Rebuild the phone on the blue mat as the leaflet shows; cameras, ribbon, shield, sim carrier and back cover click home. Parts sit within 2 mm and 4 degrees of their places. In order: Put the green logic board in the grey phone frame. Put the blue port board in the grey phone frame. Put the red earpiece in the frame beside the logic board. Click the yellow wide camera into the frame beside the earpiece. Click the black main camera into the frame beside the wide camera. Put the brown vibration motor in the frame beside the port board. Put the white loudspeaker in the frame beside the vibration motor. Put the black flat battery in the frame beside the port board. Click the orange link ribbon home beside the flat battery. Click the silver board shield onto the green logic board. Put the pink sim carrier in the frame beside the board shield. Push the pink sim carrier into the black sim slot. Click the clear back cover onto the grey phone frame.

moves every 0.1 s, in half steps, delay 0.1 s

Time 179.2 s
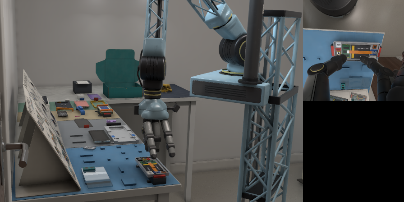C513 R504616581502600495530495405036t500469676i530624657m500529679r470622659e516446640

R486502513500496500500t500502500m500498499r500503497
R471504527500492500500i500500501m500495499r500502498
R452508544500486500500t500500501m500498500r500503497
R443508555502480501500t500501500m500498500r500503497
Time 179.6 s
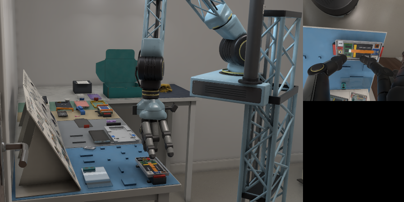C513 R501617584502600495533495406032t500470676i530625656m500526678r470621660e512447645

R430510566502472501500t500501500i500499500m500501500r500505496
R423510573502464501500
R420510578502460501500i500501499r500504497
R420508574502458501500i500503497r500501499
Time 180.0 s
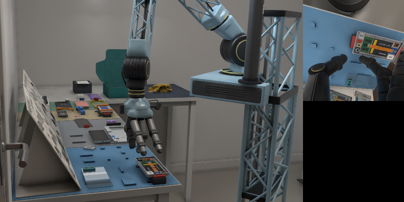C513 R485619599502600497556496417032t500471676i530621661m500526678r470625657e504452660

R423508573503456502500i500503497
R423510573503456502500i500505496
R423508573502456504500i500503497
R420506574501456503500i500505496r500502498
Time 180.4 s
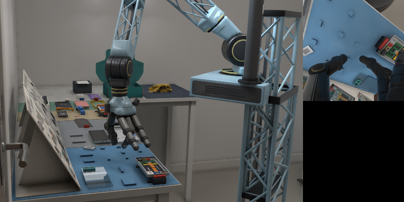C513 R471620611503600499576497435032t500471676i530621660m500526678r470623658e497458677

R422504575501456503500
R422504575501460503500
R428506569501466503500i500501499
R434510561501472503500
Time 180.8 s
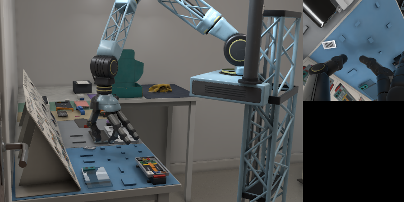C513 R455621626502600499592498460032t500471676i530625657m500526678r470623659e493464693

R445514551501478503500
R455516541501484503500
R472520528502490501500
R483520518502494501500
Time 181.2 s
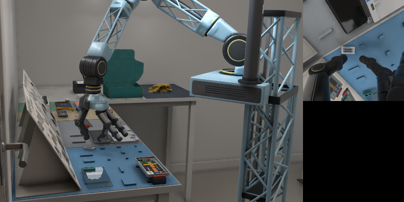C513 R445624636501600500597499474032t500471676i530625657m500526678r470623659e491470700

hold
hold
R500498500
hold
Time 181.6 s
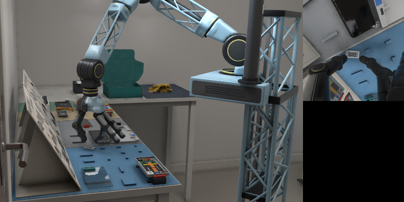C513 R443626637501600500597499476032t500471676i530625657m500526678r470623659e490471700

hold
R500502500
R501506498500502500500
R501510498500504500500
R501512498
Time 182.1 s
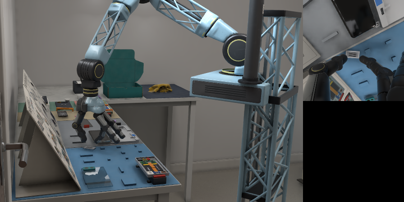C513 R443627637501600500597499475032t500471676i530625657m500526678r470623659e490472699

R500512500
R500512500
R500512500
R500512500
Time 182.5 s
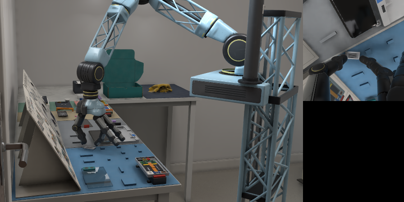C513 R443630637501600500597500474032t500471676i530625657m500526678r470623659e489473698

R500512500
R500512500
R500512500
R502512501
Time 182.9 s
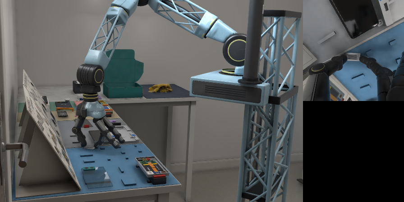C513 R443632637501600500597500474032t500471676i530625657m500526678r470623659e488475698

R500498500
R502498501
hold
hold
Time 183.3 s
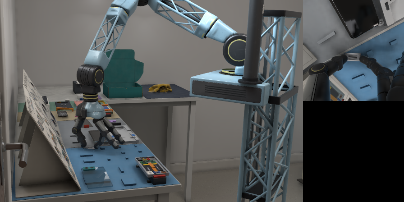C513 R443632637500600500597500474032t500471676i530625657m500527678r470623659e488475698

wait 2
Rt500501500m500499500r500502498
Rt500504500m500496500
hold
Rt500504500m500500501
Rt500505500m500501500
hold
Rt500505500
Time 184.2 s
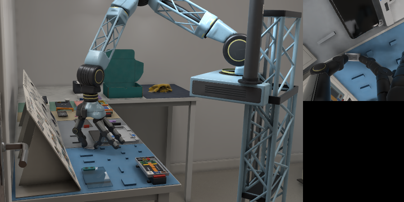C513 R443632637500600500597500474026t500476676i530625657m500526678r470622660e488474698

Rt500505500
hold
Rt500499500m500499500
Rt500503499i500498502m500494499r500502498
Rt500506497i500494505m500488496r500498501
R500500500t500509497i500493506m500485495r500494505
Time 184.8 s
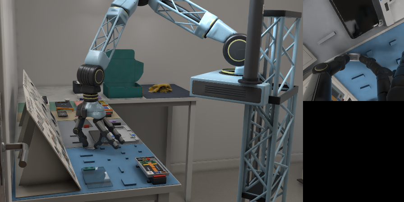C513 R443632637500600500597500474022t500478676i530623659m500524678r470620661e488474698

R500496500i500493506r500493506
R500490500i500492506r500494504
R500480500i500492506r500495503
R500472500i500492506r500495503
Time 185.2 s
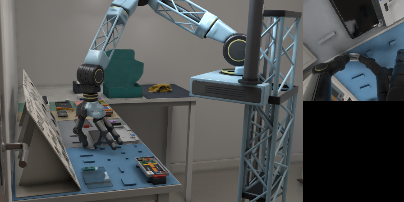C513 R443631637500600500597500474022t500478676i530614666m500524678r470611668e489473698

R500470500i500492505r500493505
R502472501i500495503r500492505
R502482501r500495503
R500492500i500496502r500501499
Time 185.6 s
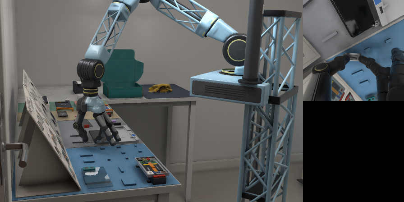C513 R443625637500600500597500474022t500478676i530606671m500524678r470603673e491470699

Ri500495503r500500499
Rr500498501
Ri500496502r500496502
R504488498i500498501r500495502
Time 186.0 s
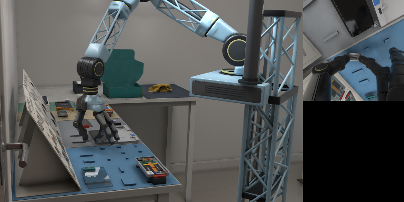C513 R443625637500600500597500474022t500478676i530602674m500524678r470602673e491470699

R508470493
R523452481499496502500i500498500r500497501
R543446465500490500500r500497501
R564456445500484500500
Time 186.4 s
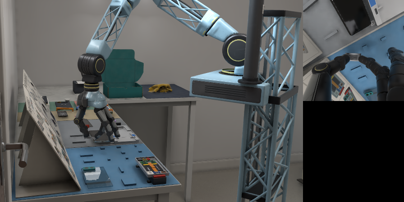C513 R448617634500600500597500477022t500478676i530598675m500524678r470597675e495464699

R584470426500478500500i500497501
R597486417500474500500
R601494413501470498500
R601498413501468498500
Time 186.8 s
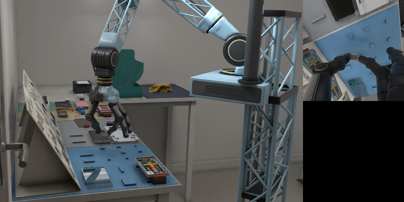C513 R463613620499600500600501491022t500478676i530595676m500524678r470595676e498457688

R600500415500468500500e502492441
R600500415498470499500e503494439
R600502415498470499500e501498434
R594506418500474500500e502502429
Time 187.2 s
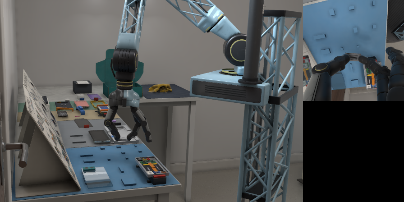C513 R485613601499600500599501516022t500478676i530595676m500524678r470595676e499455675

R586514427500478500500e499508430
R569526441499484497500e494516434
R554534455499488497500e490522441
R536538470498492499500e488524454
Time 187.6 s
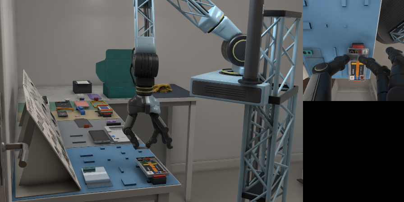C513 R499617589500600500596500527022t500478676i530595676m500524678r470595676e498458661

R521534484e490522466
R510524494e492516482
hold
R500502500500500500500
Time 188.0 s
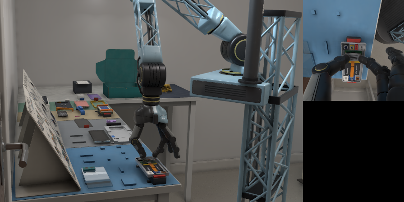C513 R503623586500600500596500529022t500478676i530595676m500524678r470595676e497461656

hold
hold
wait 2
R497502501
R497506501
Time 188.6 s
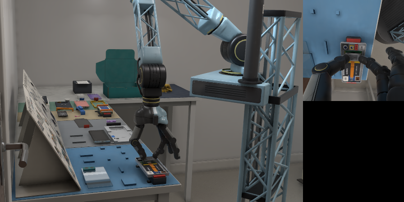C513 R503623586500600500596500529022t500478676i530595676m500524678r470595676e497461656

R500510500
R500512500
R500512500
R499512502
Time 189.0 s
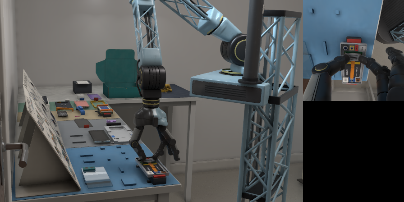C513 R502625586500600500596500530022t500478676i530595676m500524678r470595676e496462655

R500514500
R500518500
R500522500
R500500500
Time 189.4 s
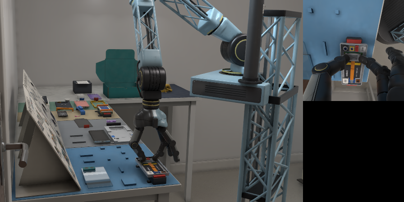C513 R502626586499600500596501530022t500478676i530595676m500524677r470595676e496463655

R500500500
hold
hold
hold
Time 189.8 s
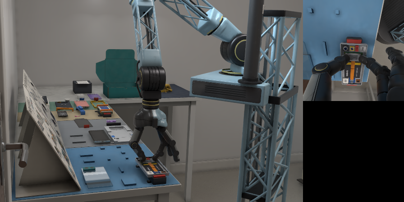C513 R502625586500600500596500530022t500478676i530595676m500524677r470595676e496462655

hold
R500500500
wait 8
Rt500507497i500503499m500488496r500503499
Rt500501499i500515492m500494499r500514493
Rt500495500i500521488m500501500r500522487
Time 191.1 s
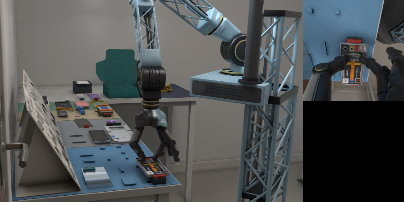C513 R502625586500600500596500529022t500478675i530604672m500524677r470604672e496462655

Rt500493500i500524484m500502500
Rt500492501i500517487m500503501r500515489
Rt500493501m500503501r500510492
R502496501t500497500i500504497m500503501r500507494
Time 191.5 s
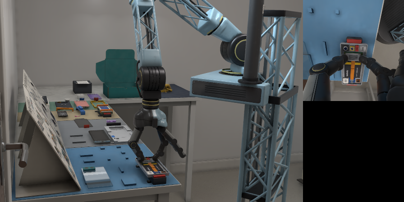C513 R502625586500600500596500529032t500470676i530624657m500526678r470622659e496462655

R502492501t500499500
R501482503t500501500m500501500
R499474502
R500470500m500499500
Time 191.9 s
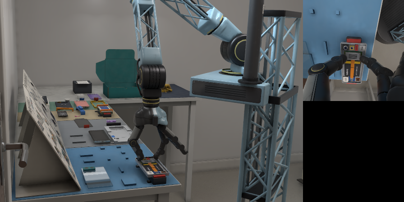C513 R502622587500600500596500529033t500471676i530625657m500527678r470625657e497460657

R501472498
R500480500
hold
R502498501
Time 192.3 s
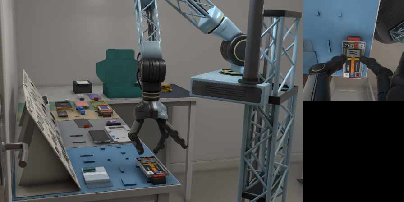C513 R502618586500600500596500529032t500471676i530625657m500527678r470625657e499458659

hold
hold
Rt500499500m500501500
Rt500489504m500511503
Rt500468507m500532506
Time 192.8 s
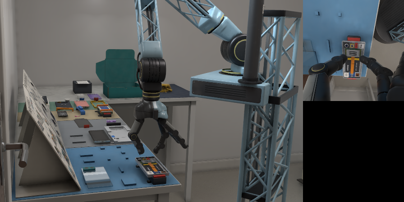C513 R503618586500600500596500529033t500471676i530625657m500527678r470625657e499458659

Rt500448503m500551502
Rt500451497m500551496
hold
Rt500480494
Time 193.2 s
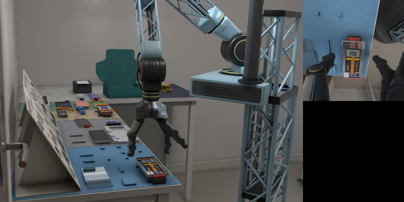C513 R503618586500600500596500529136t500421681i530625657m500581681r470625657e499458659

hold
hold
R492490514t500499499m500498500
R483482529t500504500m500495500
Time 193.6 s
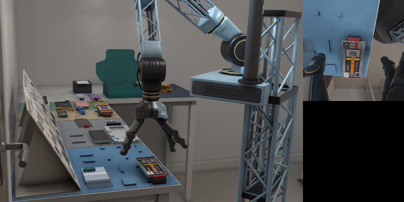C513 R503618586500600500596500529152t500408676i530625657m500590678r470625657e499457659

R472480553500504500500t500508500m500492500
R464488567500508500500t500510499m500491499
R454492584501512498500t500510499m500490499
R447496596501514498500t500509499m500490499
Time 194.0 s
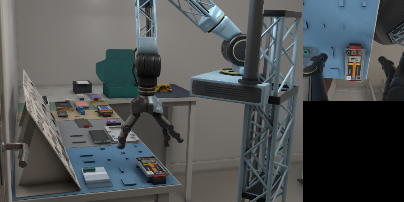C513 R496615597500600500596501526137t500418676i530625657m500579678r470625657e500454671

R443498606501518498500t500507500m500490500
R442500605501518498500t500506500m500489500
R443500603501520498500t500506500m500489501
R443500603500520500500t500507499m500489500
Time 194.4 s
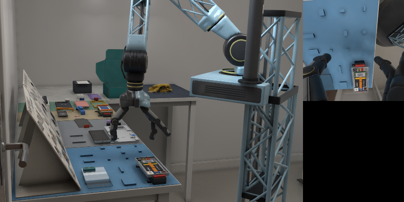C513 R485614617501600500599499515116t500426676i530625657m500566678r470625657e502452687

R444500601500522500500t500508499m500489500
R444498601501522498500t500508500m500489500e511506580
R444500601501524498500t500509500m500488499
R444500601501524498500t500509500m500488494
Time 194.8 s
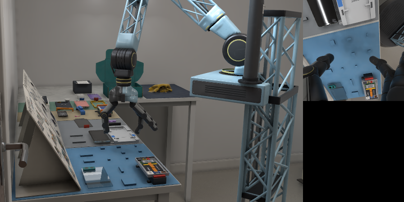C513 R474614638502600500600498500094t500435676i530625657m500553678r470625657e504453703

R447500599501524498500t500509500m500488489
R446500598501526498500t500509500m500489485
R445500600501526498500t500509500m500491488
R445500600500526500500t500510497m500491493
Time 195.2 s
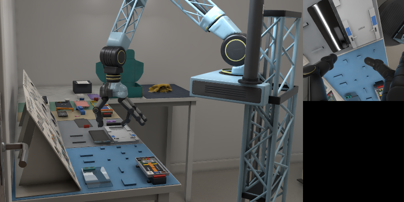C513 R463614657504600499598496482067t500445676i530625657m500536664r470625657e507455716

R446500601498526499500t500511492m500490498
R446500601498526499500t500511487m500490499
R445500600501526498500t500510485m500495500
R445500600501526498500t500510489m500495500
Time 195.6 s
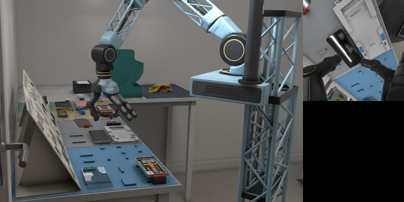C513 R451614677505600497593495465042t500459666i530625657m500525660r470625657e509459728

R446498598500526500500t500509494
R446500601498526499500t500507498m500497500
R445498600500526500500t500506500
R446500598501526498500t500505501
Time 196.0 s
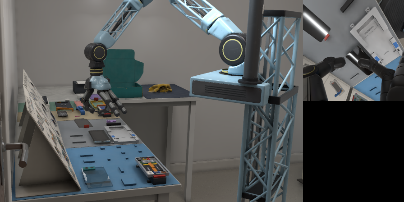C513 R439614699506600496584493446027t500470657i530625657m500521660r470625657e511465738

R446500598500526500500t500506501
R446500601500526500500
R445500602500524500500t500500499m500499500
R444498601500522500500t500501499i500498501m500495498r500497502
